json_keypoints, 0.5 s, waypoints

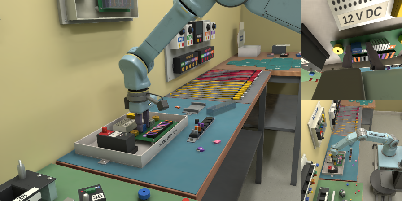R 651 168 33, 1 0 -100, 0 -100 0, 31. Base. Camera 230 855 342, 47 -84 -27, -88 -47 -6
{"arm": {"points": [650.2, 168.2, 153.3, 651.0, 193.7, 33.2, 650.9, 142.6, 33.3]}, "base": [0.0, 0.0, 0.000]}

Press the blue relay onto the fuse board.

{"arm": {"points": [649.9, 170.6, 165.7, 650.8, 196.2, 45.7, 650.7, 145.1, 45.7]}}
